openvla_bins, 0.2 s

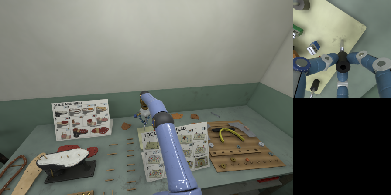R -12 197 951, 0 84 55, -20 -54 82, 15, tips 0 -15 145, 14 9 146, -13 9 145. Base. Camera 808, 0 -83 -56

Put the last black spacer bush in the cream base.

127 130 128 131 127 130 1 128 128 128 128 128 128 128 128 128 128 128 128
